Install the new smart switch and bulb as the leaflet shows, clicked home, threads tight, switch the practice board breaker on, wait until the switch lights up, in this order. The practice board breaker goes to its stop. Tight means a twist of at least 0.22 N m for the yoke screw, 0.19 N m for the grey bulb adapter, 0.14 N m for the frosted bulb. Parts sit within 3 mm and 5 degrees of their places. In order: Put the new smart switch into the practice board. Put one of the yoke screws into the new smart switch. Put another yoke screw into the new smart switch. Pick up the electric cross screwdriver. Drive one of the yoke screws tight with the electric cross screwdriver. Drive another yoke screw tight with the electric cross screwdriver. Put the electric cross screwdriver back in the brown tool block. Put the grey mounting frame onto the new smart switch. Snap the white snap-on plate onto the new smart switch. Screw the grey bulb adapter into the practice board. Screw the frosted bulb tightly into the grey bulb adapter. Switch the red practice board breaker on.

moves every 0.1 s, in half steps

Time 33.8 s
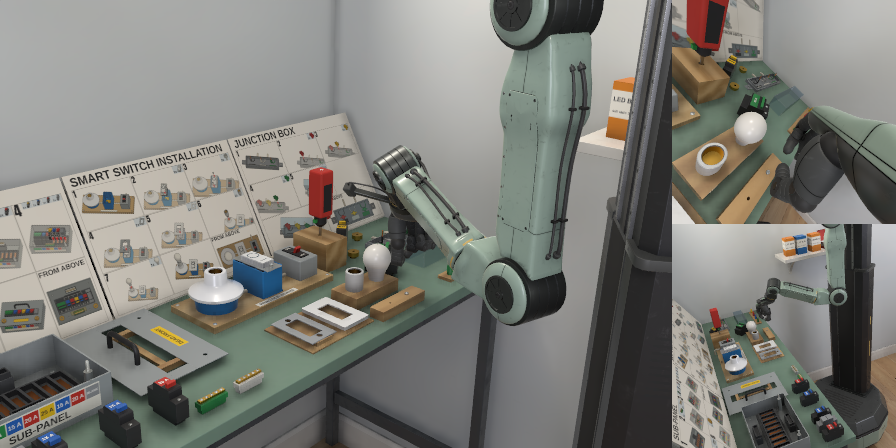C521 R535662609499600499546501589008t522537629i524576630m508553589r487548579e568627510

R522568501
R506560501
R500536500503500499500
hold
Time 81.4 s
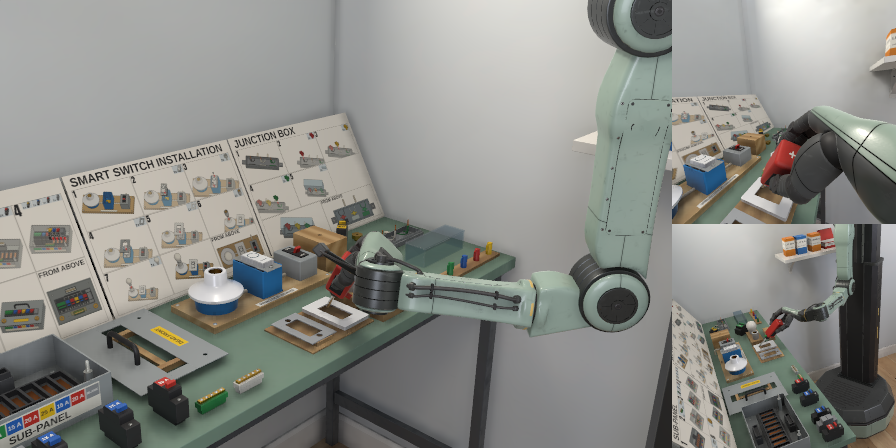C521 R503649573459564566556460573035t517525648i531579649m508581646r487551568e598627508

hold
R497512507
R506510496
R514508482
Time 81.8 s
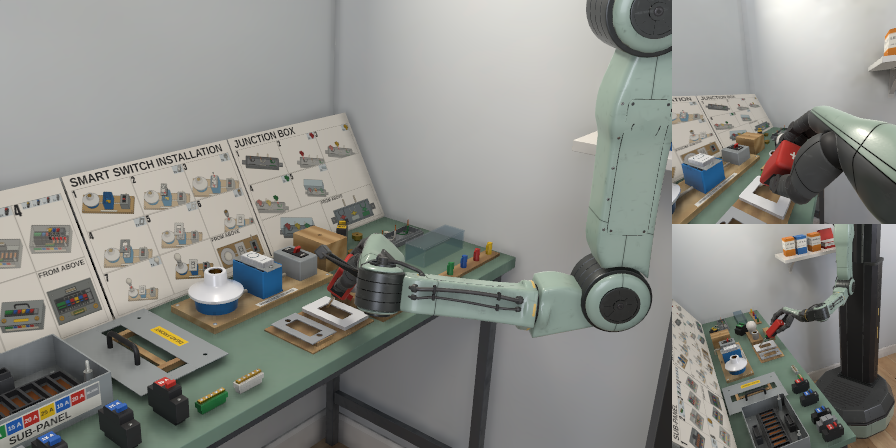C521 R504650572460564566556460573035t517525648i531579649m508581647r487551568e599627508

R518498473497498503500
R519484471496498500500
R518468479494498498500
R510460491493498497500
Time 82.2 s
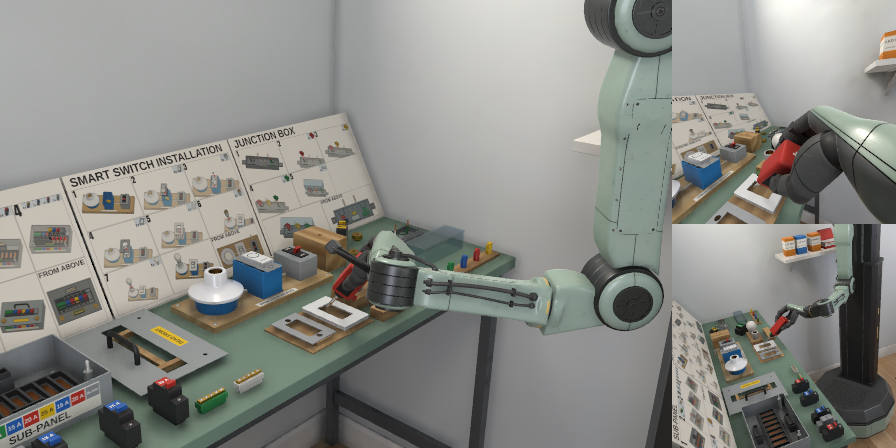C521 R508646567460566563554462575035t517526648i531579649m508581648r487551568e604626509

R503472499494500498500
R500490500
hold
hold
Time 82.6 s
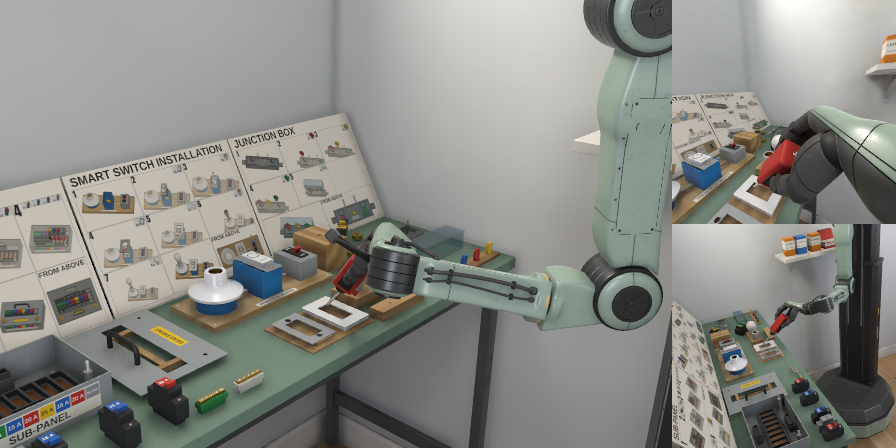C521 R508644567460568562554463576035t517526648i531579649m508581648r487551568e603626509

R515520491509498510500
R527542483519496521500
R531552479522496525500
R528550481520496524500
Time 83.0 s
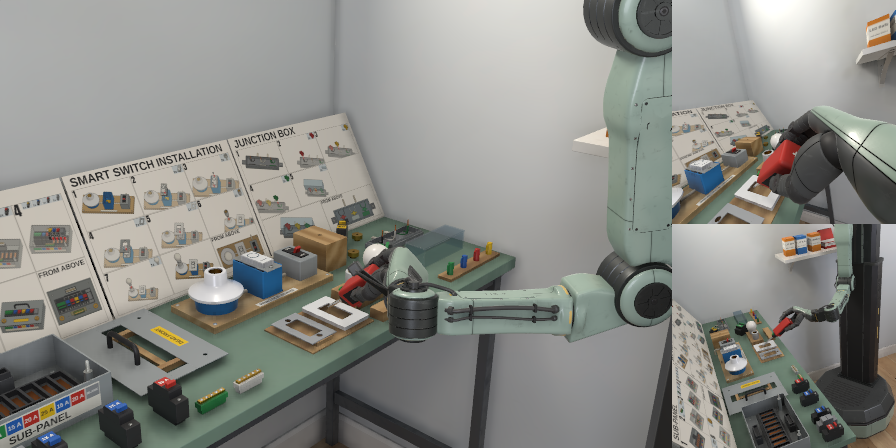C521 R513652563450553569558462572035t517526648i531579649m508581648r487551568e611626510

R511544496514498517500
R493534512509498508500
R482520521503500503500t507546483m499480492
R483508523
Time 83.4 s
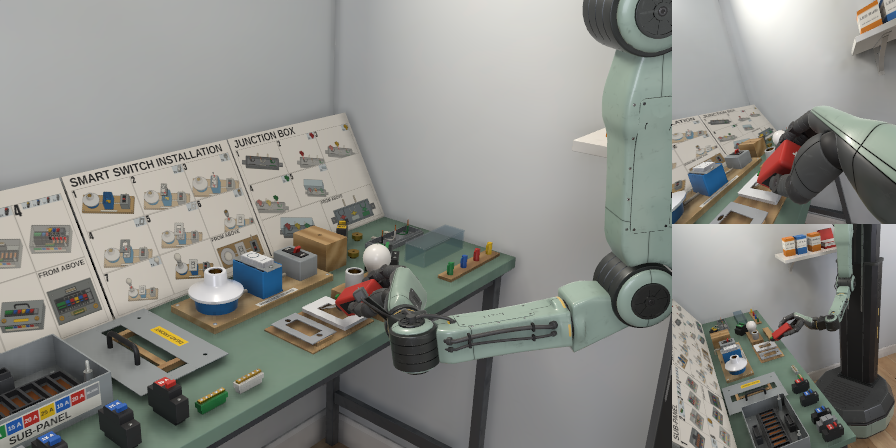C521 R511658566446545571560461570035t517526648i531579649m508581648r487551568e610626510

R485498524496500498500
R486494522493500495500
R482494527489500491500
R478490532485500489500m499481493
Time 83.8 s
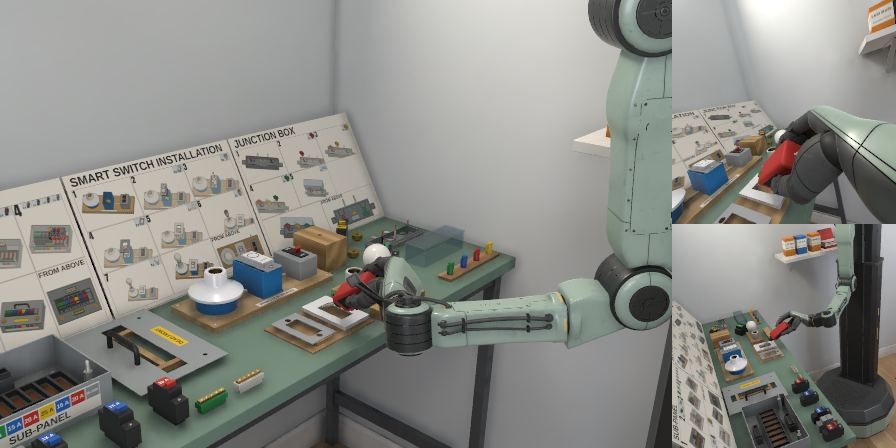C521 R510655569448552568558463573035t513526648i531578649m508582648r487551568e609626509

R477490534485500489500
R477492534487500490500
R481500529492502494500
hold
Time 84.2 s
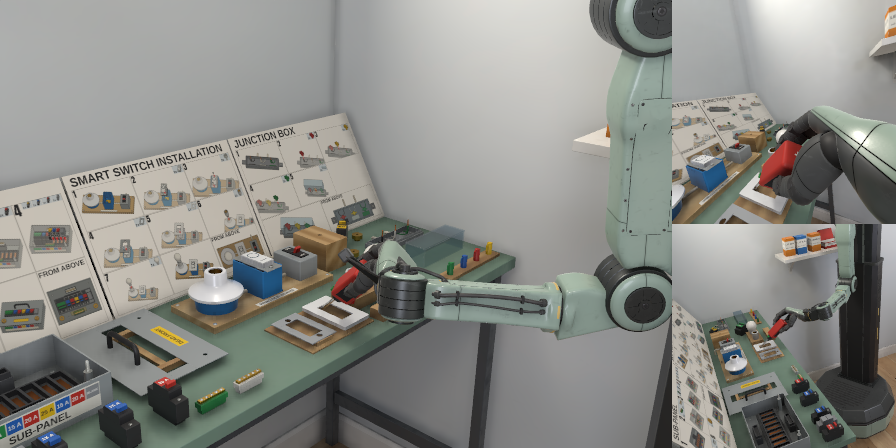C521 R508652571451560563556466576035t513526648i531578649m509582648r487551568e607626508

R486516518
hold
hold
hold
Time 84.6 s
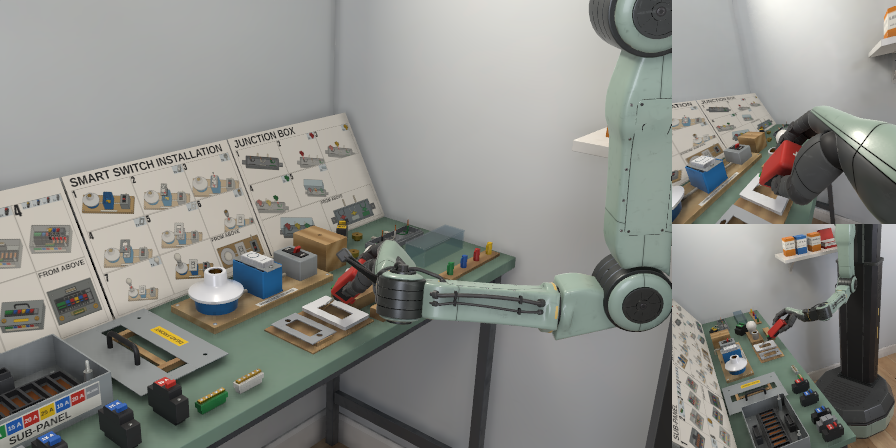C521 R508652572451560564556466575035t514526648i531578649m509582647r487551568e607626508

hold
hold
hold
hold
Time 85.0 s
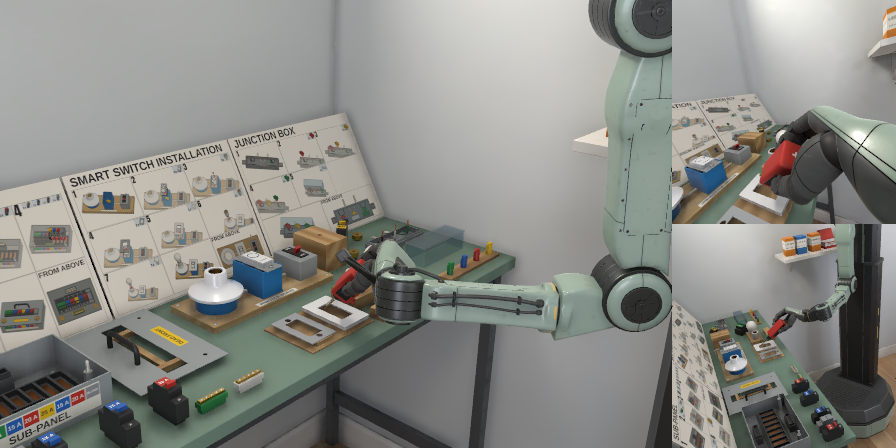C521 R508652572452559564557465575035t515526648i531578649m509581647r487551568e606626508

hold
hold
hold
hold
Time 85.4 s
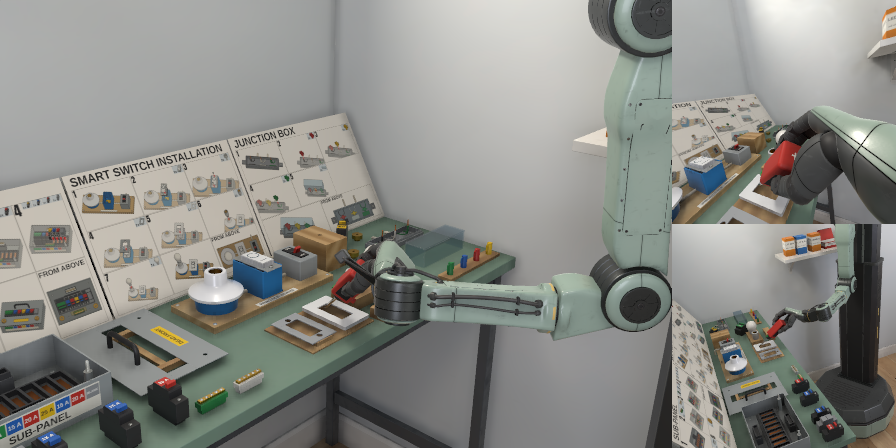C521 R508652572452559565557465574035t515525648i531578649m509581647r487551568e606626508

R490514513
hold
hold
hold
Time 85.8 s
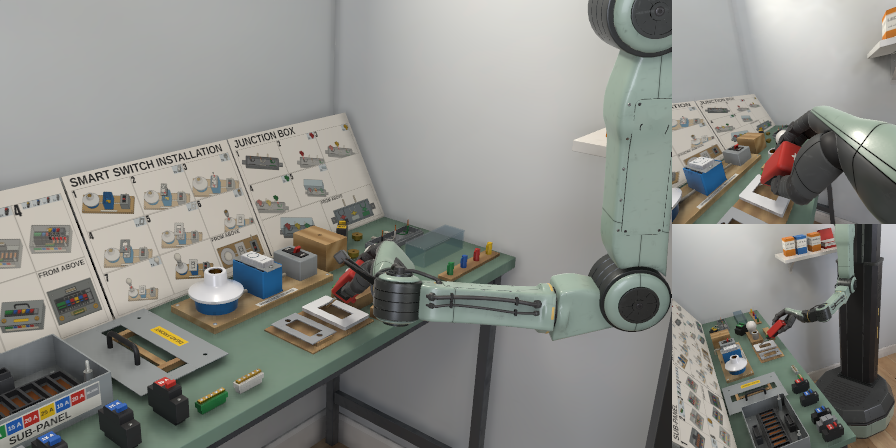C521 R508652573452559565557465574035t515525648i531577649m509581646r487551568e606626508

hold
hold
hold
hold
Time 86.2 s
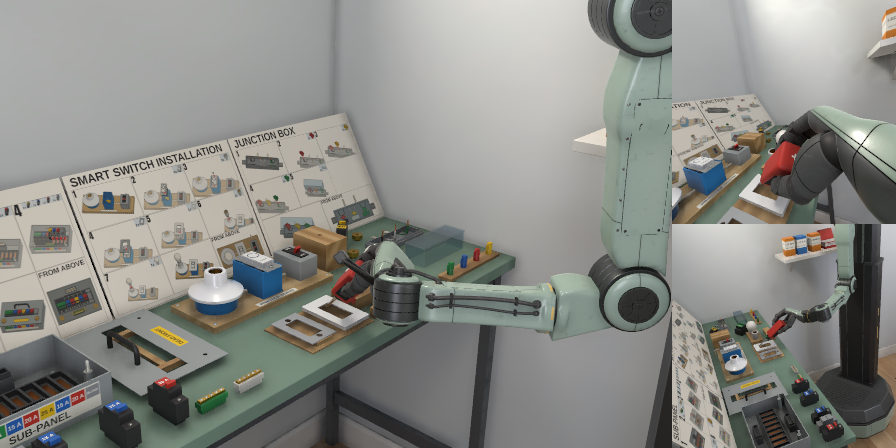C521 R508652573452559565557465574035t514525648i531577649m509581646r487551568e606626508

hold
hold
hold
hold
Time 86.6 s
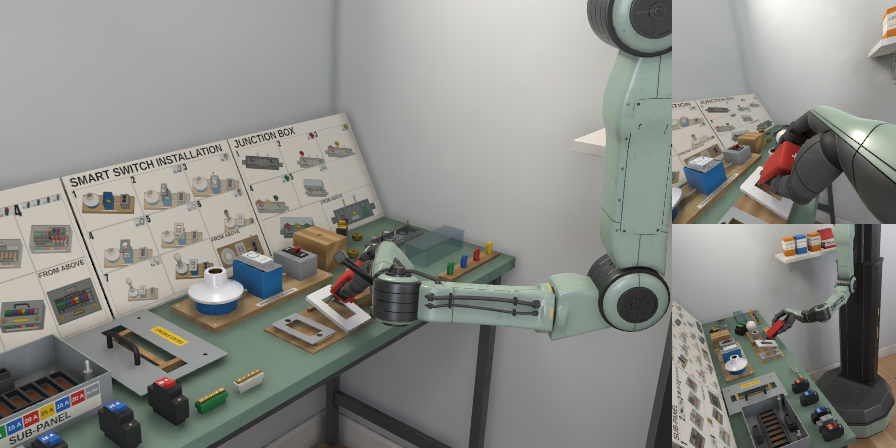C521 R507653573452559565557465574035t515525648i531577649m509581647r487551568e606626508

hold
hold
hold
hold
